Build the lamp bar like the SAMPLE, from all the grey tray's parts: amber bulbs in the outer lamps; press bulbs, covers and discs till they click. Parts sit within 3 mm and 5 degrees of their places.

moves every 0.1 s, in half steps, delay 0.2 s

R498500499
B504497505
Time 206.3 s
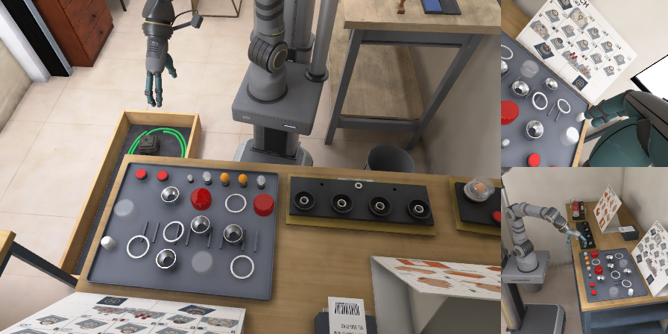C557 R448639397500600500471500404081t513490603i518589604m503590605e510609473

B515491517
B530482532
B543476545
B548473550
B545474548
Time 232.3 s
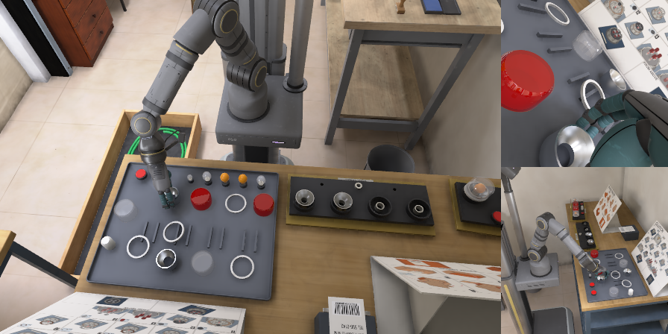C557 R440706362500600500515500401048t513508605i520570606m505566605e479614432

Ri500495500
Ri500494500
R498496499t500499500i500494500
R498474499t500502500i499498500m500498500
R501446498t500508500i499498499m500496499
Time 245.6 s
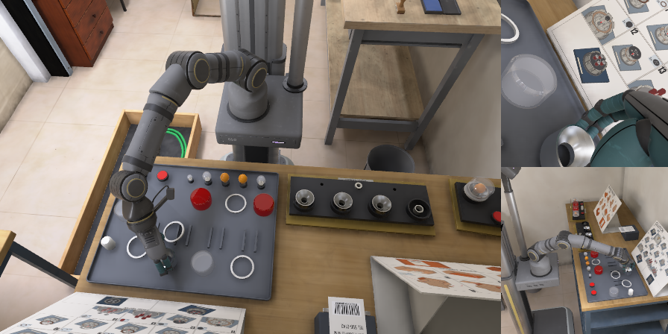C557 R443701316501600500532500405043t513511604i520566605m505566605e460638411

R605422520
R633456526500496500500
R648478527
R655492527502496501500
R656498530502496501500
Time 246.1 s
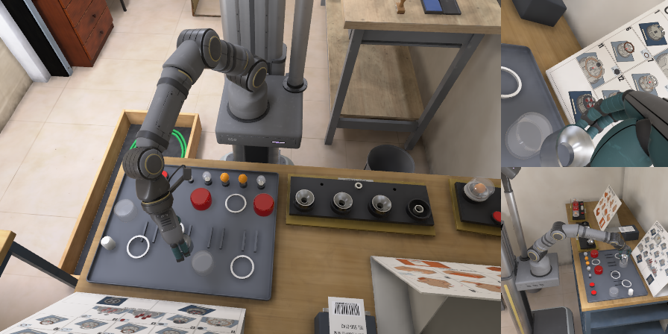C557 R459685319500600499533499406042t513511605i521566605m505566605e468627416

R656500530
R656500530501496498500
R656500530501496498500
R656500530501496498500
R656500530500496500500
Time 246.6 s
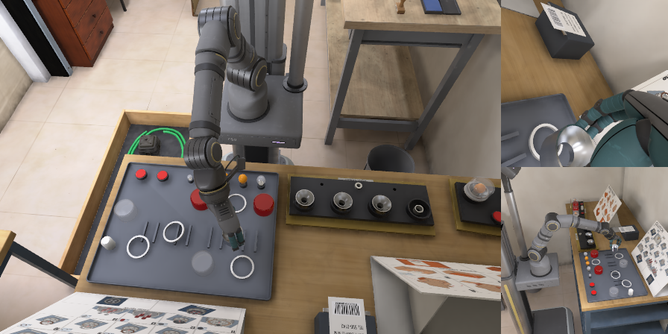C557 R489684324500600500536500407042t513511605i521566605m505566605e480618423

R656498530500496500500
R656498530500496500500
R657498528500496500500
R655500527501496498500
R657500528499496497500
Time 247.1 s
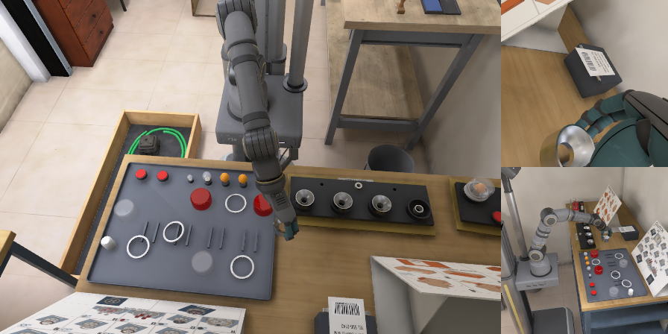C557 R519684330500600500538500407042t513511605i521566605m505566605e490615427

R654500529499496497500
R656500530500496500500
R656498530500496500500
R656498530500496500500
R654498529
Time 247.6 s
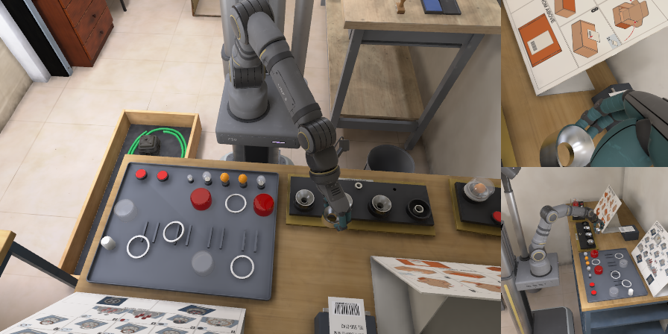C557 R549684336500600500540500409042t513511605i521566605m505566605e499615425

R654498529498496499500
R654498529498496499500
R656500530
R654500529501496498500
R649502529501496498500
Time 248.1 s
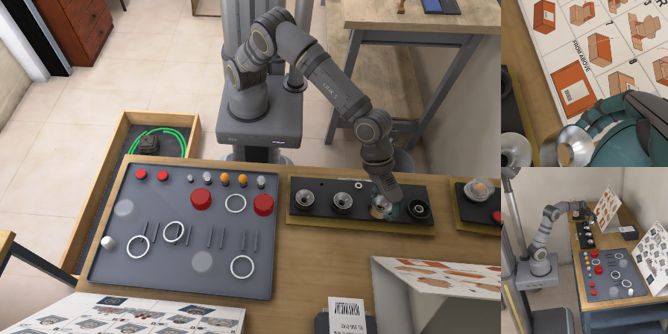C557 R579684341500600500543500410042t513511605i521566605m505566605e512620421

R628506524
R601510520
R562508513498498499500
hold
hold
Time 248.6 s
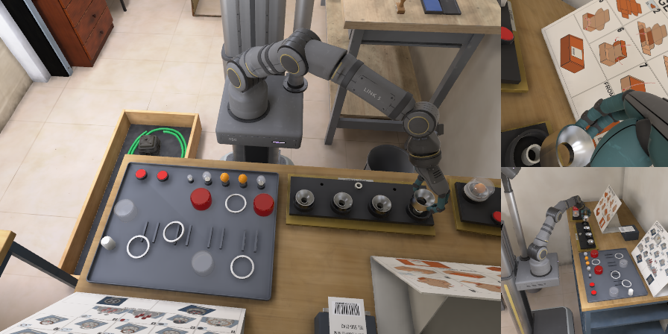C557 R605685346500600500544500410042t513511605i521566605m505566605e528631416

hold
hold
R498518499
R498534499
R496548498
R496550498
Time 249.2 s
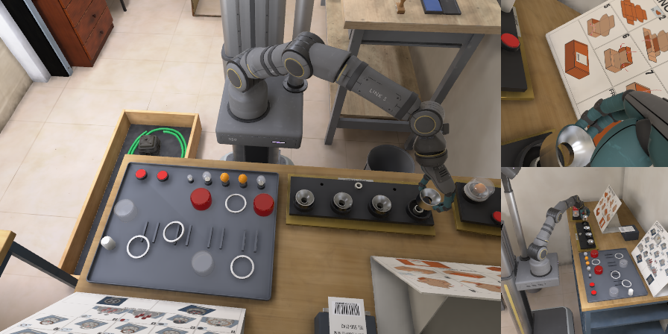C557 R607686347500600500545500411042t513511605i521566605m505566605e530634416

R496542498
R497536501
R499532502
R499530502
R500522500t502512499i499494500
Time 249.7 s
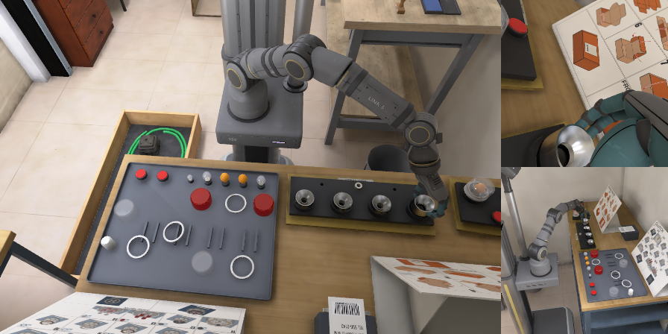C557 R607695346500600500545500411042t513511605i521566605m505566605e531635416

hold
hold
hold
R498500499t501509499i499495499m500496499
Rt500503500i500499500m500499500
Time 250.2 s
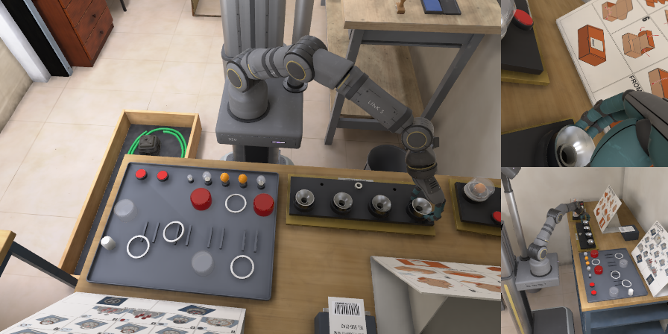C557 R607699347500600500545500411043t513511605i520565606m505565605e532636415

Rt500499500i500501500m500501500
Rt500499500i500502500
Rt500498500i500502500m500502500
Rt500498500i500503500m500503500
Rt500495500i500506500m500506500
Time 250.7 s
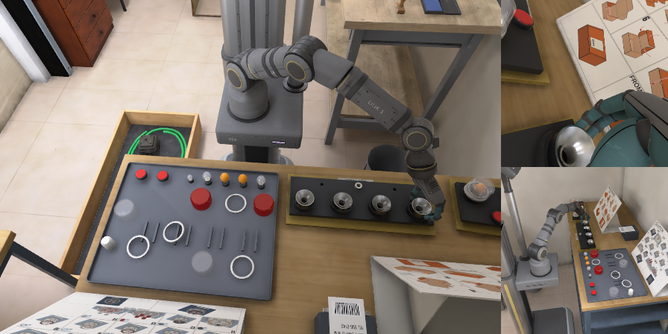C557 R607699346500600500545500411046t512509605i520567606m505567605e532636415

Rt500497500
Rt500499500m500503500
Ri500501500
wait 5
R496498500
hold
hold
hold
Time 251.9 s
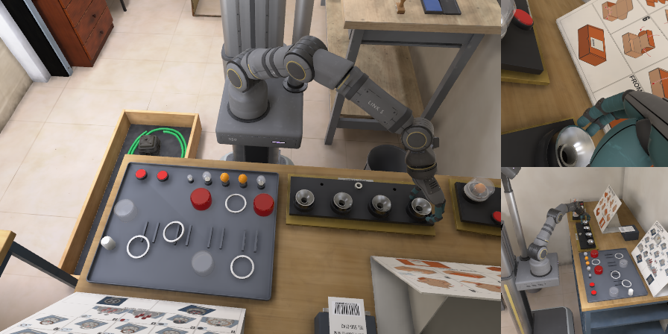C557 R607699346500600500545500411055t512506605i520573606m505572605e532636415

R498500499
hold
R498496499
R496472500
R486448502t500503500i500499500m500497500
R453432507t500508500i500493500m500495500
R415432513t500505500i500490500m500495500
R379450519t500504500i500496500m500495500
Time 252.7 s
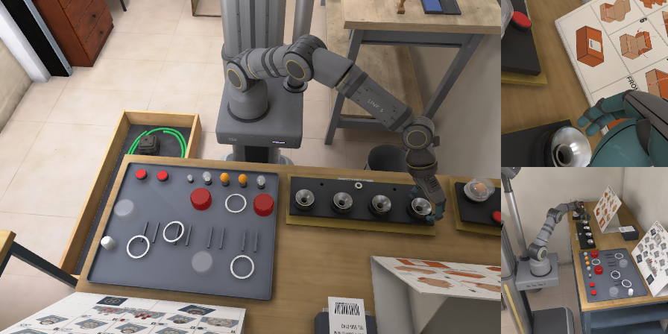C557 R607696346500600500545499411054t512506605i520573606m505572605e531635416

R356470522502498501500t500504500i500496500m500495500
R347488522
R344496523t500500499m500499500
R344500523t500505499i500496499m500497499
R343500525t500502500i500499499m500499500
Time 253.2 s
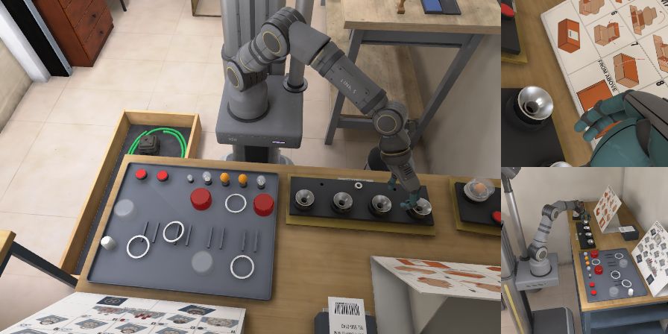C557 R586687350501600500546499411038t513514605i520564606m505564605e516620423

R343500525500498500500t500503500i500498500m500499500
R343500525t500500501i500502500
R343498525t500499500i500501500
R345498525m500501500
R346498528501498503500
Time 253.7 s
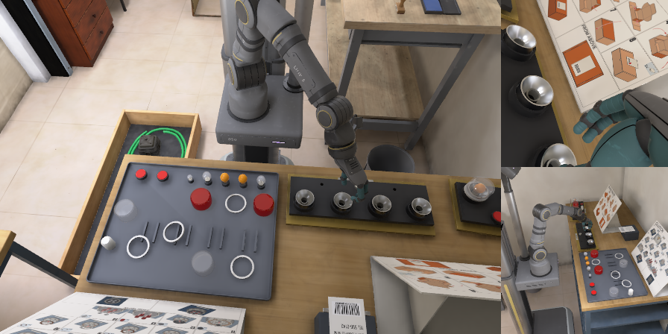C557 R557687354501600500547499411033t513516604i520562605m505563605e501611437

R346500533
R347500535
R347500540
R350498543500498500500
R354500549
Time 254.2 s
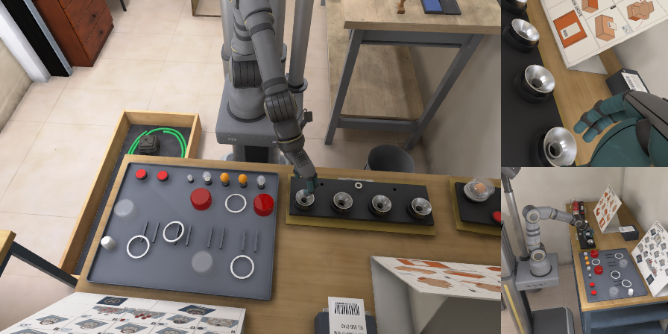C557 R527687360500600500547500412035t513515604i520563605m505564605e496609452

R359510554
R367522553502498501500
R395540542
R429552529
R463544514
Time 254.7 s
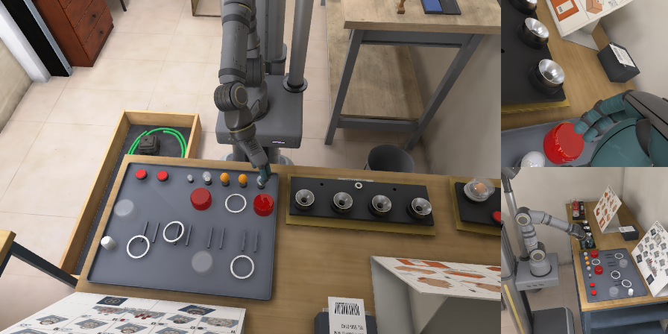C557 R500688369501600499548499412036t513515604i520563605m505564605e493610462

hold
R493512501
hold
hold
hold
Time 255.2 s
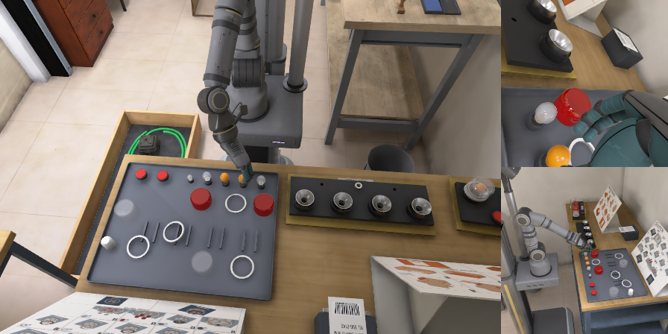C557 R491695373500600500548500412036t513515604i520563605m505564605e492610460

hold
hold
hold
R502500496
hold
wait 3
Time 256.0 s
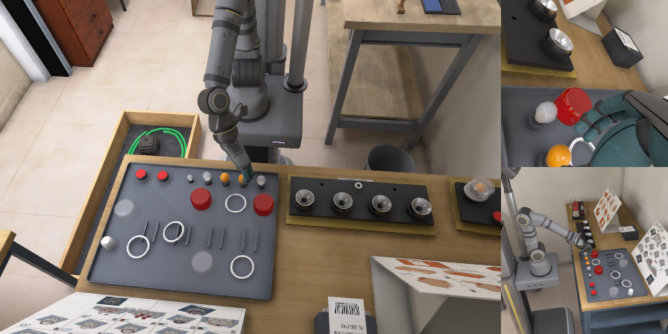C557 R491695373500600500548500412036t513515604i520563605m505564605e492610460

R498510499500498500500
R499522497t500503500i500498500m500498500
R497534497t500505500i500496500m500495500
R497540497i500496500
R496532498t500504500i500496500m500495500
Rt500503500i500496500m500495500
Rt500503500i500496500m500495500
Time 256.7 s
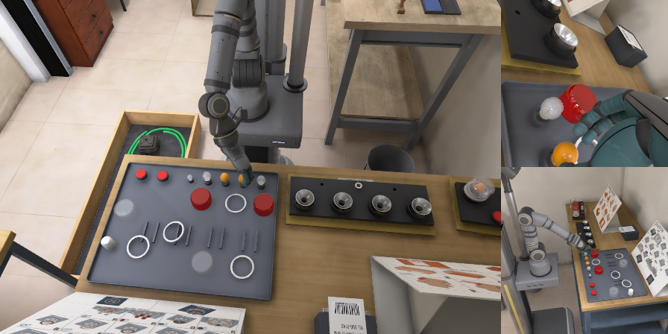C557 R491699373500600500549500413028t513519604i520560605m505560605e492609457

Rt500503500i500496500m500495500
R500500500t500504500i500496500m500495500
Rt500499500m500498500
Rt500503499i499499499m500499499
Rt501507498i499499499m500498499
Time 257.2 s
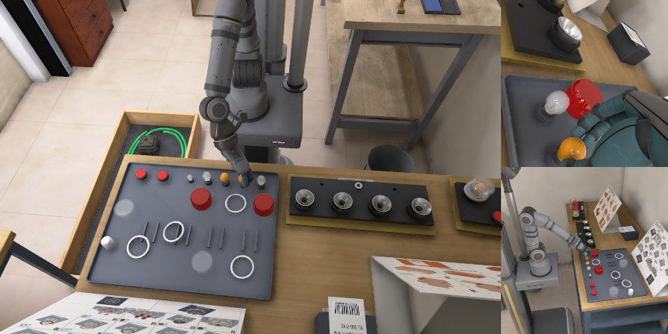C557 R491702373500600500549500413019t513522604i520554605m505553605e491609455

R498496499m500499499
R498474499t500507499i500497500m500497499
R503446497
R521418488
R546404477500502500500
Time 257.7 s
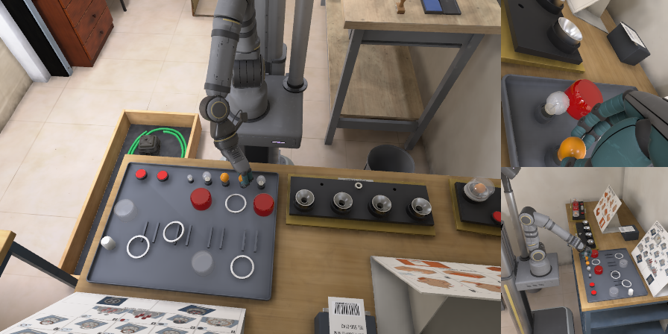C557 R491701373500600500549500413018t513523604i520555605m505553605e492609456

R578418464
R606444452500504500500
R625472443500504500500
R634488438501506498500
R637496438499506497500
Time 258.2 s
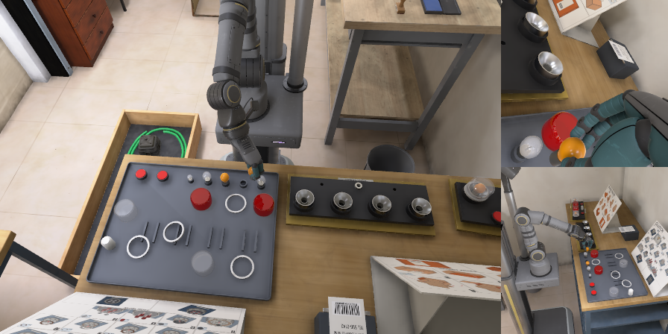C557 R500686368499600500548500412018t513523604i520554606m505553605e493610461

R633502440499506497500
R616508450
R591514460
R556512475
R528508487
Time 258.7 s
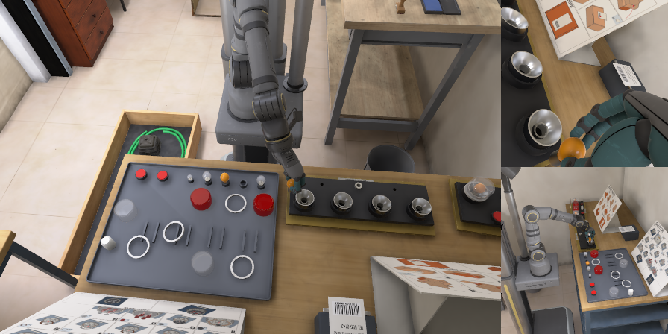C557 R525685357499600501545501411018t513523604i520554606m505553605e496609450

hold
hold
hold
hold
hold
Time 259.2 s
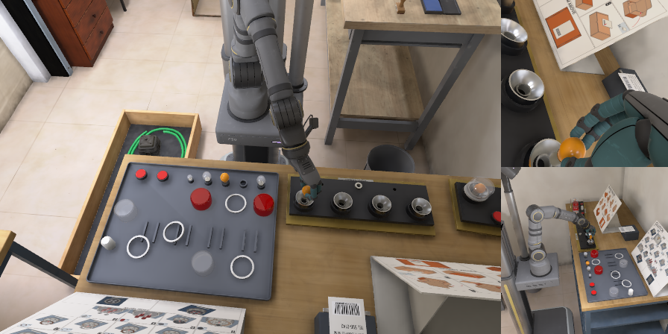C557 R532687354500600500545500410018t513523604i520554606m505553605e497610445

hold
hold
R496500500
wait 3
R498498499
hold
hold
R498512499
R498526499
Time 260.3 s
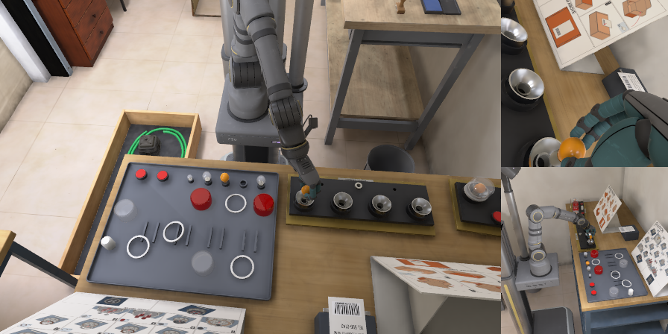C557 R532687354500600500545500410018t513523604i520554606m505553605e497610445

R498534499
R498534499
R500532500
R500530500
hold
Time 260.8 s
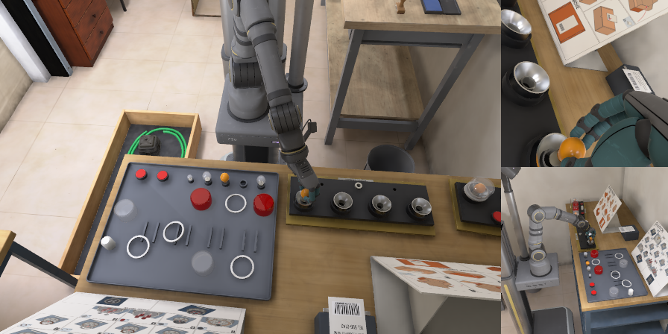C557 R532692354500600500545500410018t513523604i520554606m505553605e497610443

R498512499
hold
hold
hold
hold
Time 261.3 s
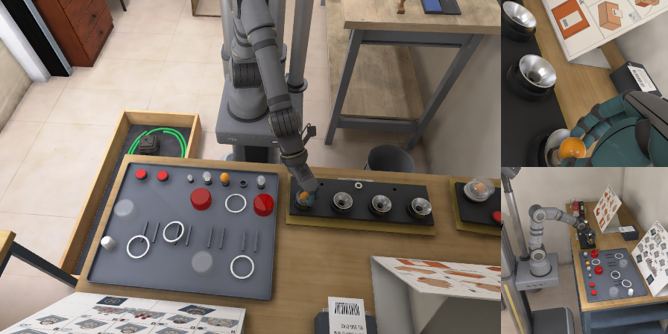C557 R532695354500600500545500410018t513523604i520554606m505553605e497610441

R498502499t501509498i499495499m500496499
R498504499t502519494i498490497m499491497
R498510499t504529487i498485494m499486493
R498514499t504531486i498484493m499486493
R498520499t504531486i497483493m500485493
R498526499
R500532500
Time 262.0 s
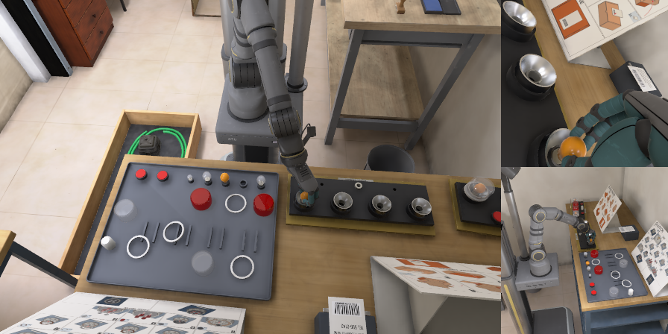C557 R532695354500600500545500410015t513525604i521553605m505552605e497610441

R500538500t503532485i497484494m498485493
hold
hold
hold
R500502496500500500500
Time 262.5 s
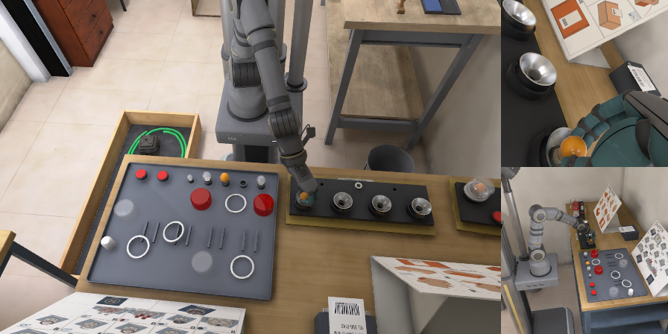C557 R532696354501600499544499410016t513524604i519553605m506551604e497610440

hold
hold
hold
hold
hold
R499504497
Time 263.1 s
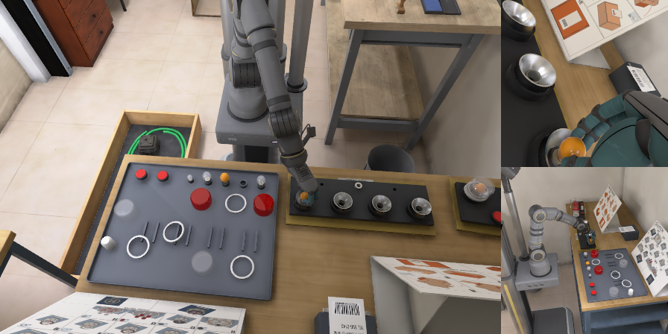C557 R532695354501600499544499410015t513524604i519553605m506551605e497610441

R499502497
R498500499
R498498499
hold
R500500500
R500498500
R500494500
R500490500
Rm499484492
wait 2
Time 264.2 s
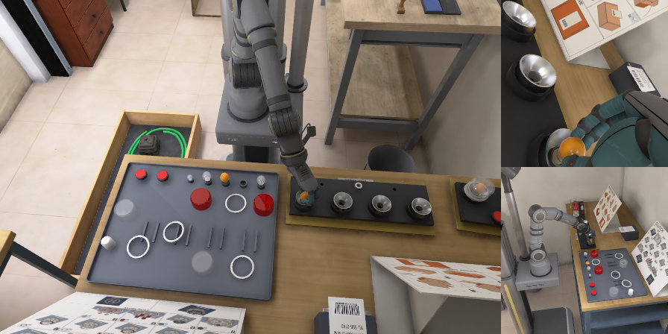C557 R532695354500600499544499410015t513525604i519553605m506552605e497610442

hold
Rt503529487i498485494
Rt501514496i499493498m498493497
Rt500499500i500501500m500501500
hold
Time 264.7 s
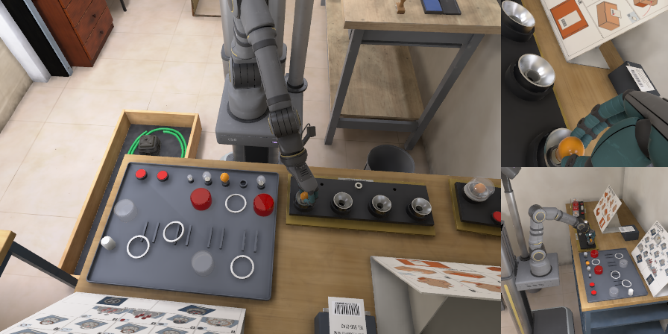C557 R532695354500600499544499410016t513524604i519553605m508552606e497610442

Rt500499500i500502500m501502500
Rt500498500i500502500m501502500
Rt500496500i500504500m501504500
Rt500495500i500505500m500508499
Rt500497500m499505499
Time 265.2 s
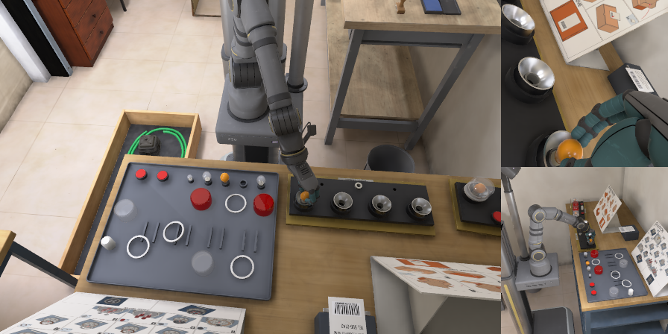C557 R532694354501600499544499410021t513522604i520556605m508555606e497610442

Ri500502500
Rm497500500
hold
hold
R495476502
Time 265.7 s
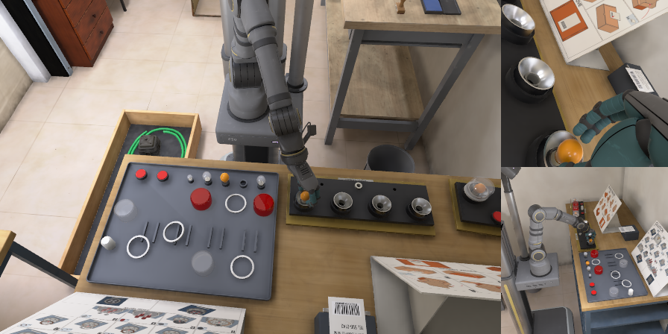C557 R532694354501600499544499410030t513518604i520560605m506561605e497610442

R484454506500496500500t500497500i500503500m500503500
R454444523502486501500
R423450544502476501500t500498500
R396468562502468501500
R384484570500464500500
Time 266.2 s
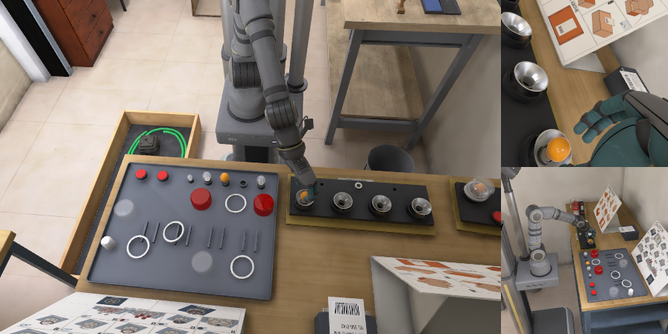C557 R529688356500600499547499412034t513516604i520562605m505563605e496609446

R384510570503464499500
R394534563503466499500
R419554546503474499500
R449560529
R474548514502492501500
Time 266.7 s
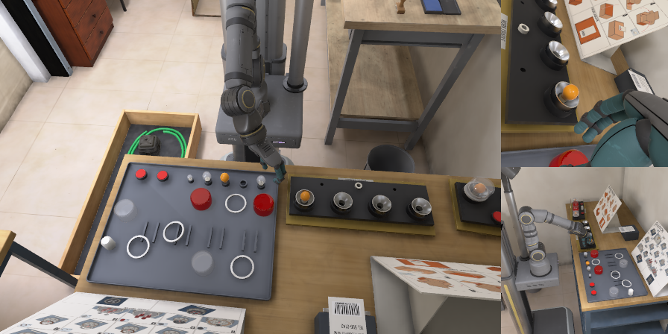C557 R508688368500600500566500424035t513516604i520563605m505563605e494609457

hold
R495512502499498502500
hold
hold
hold
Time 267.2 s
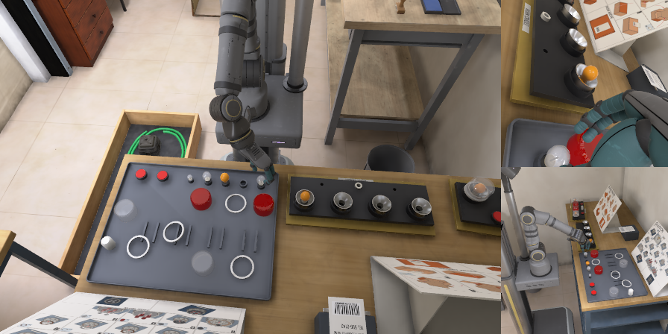C557 R504695371500600500570500428035t513516604i520563605m505563605e493609455

R501510498
R499522497t500503500i500497500m500497500
R499534497t500506500i500495500m500495500
R498540499m500495500
R498532499t500505500i500495500m500495500
Rt500504500i500495500m500495500
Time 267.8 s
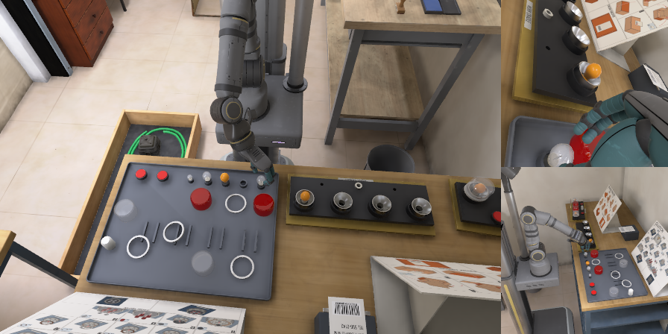C557 R504698371500600500570500428030t513518604i520560605m505561605e493609453

Rt500504500i500495500m500495500
Rt500504500i500495500m500495500
Rt500500499i500499500m500499500
Rt500505499i500499499m500499499
Rt501508498i500498499m500498499
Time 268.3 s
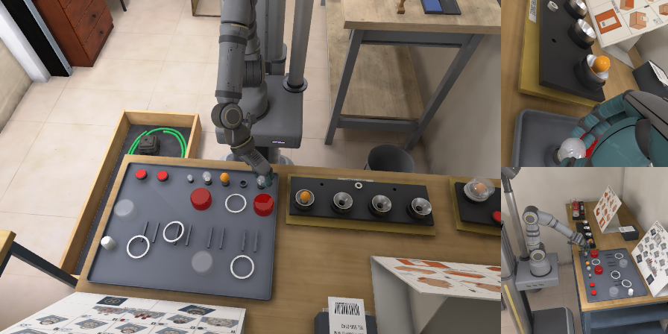C557 R504702371500600500570500428019t513523605i520554606m505554606e493609451

Rt501507498
Ri499496499m500497499
Rm500496499
R501500498t500506499
hold
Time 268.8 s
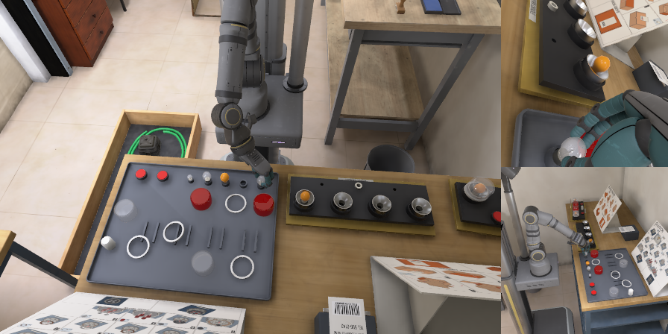C557 R504702371500600500570500428018t513524604i520554605m505554605e493609451

hold
R501476498
R501448498
R503412497
R514390493
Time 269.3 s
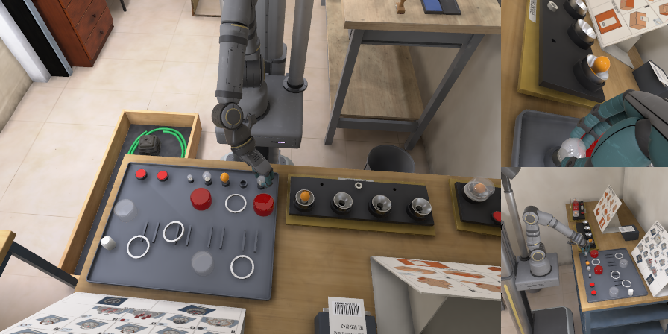C557 R504701371500600500570500428018t513524604i520554605m506554605e493609451

R543394483
R577412472502502501500
R606444461
R625468454
R633486451501502498500
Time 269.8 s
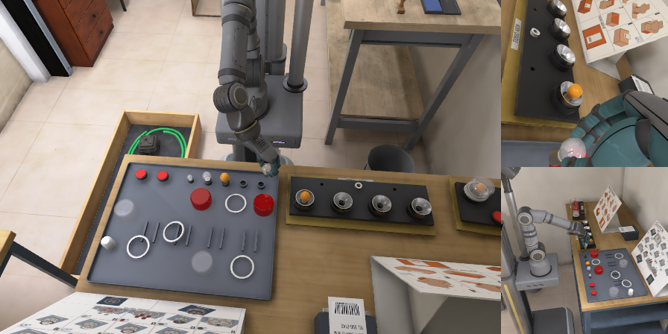C557 R509684369500600500569500428017t513524604i520554605m506554605e494609459

R637496451499504497500
R637500451
R635502450
R633510451499502497500
R625520454
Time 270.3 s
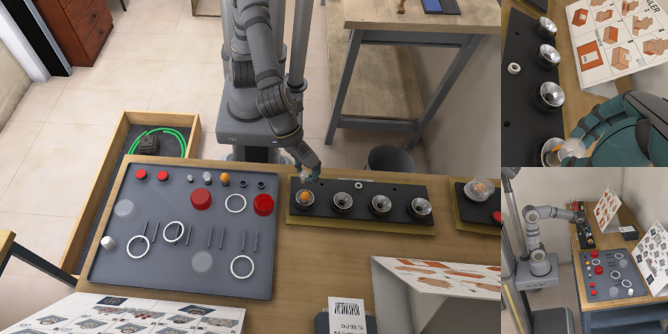C557 R533680360499600501568501427017t513524604i520554605m506554605e496609450

R598534464
R566544476498502499500
R534538487
hold
hold
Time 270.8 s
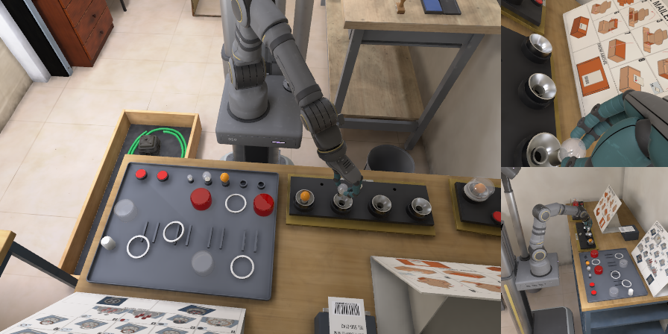C557 R556684352500600501567501426017t513524604i520554605m506554605e500612435

hold
R498500499
hold
R498502499
R496512498
R496526498
R496532498
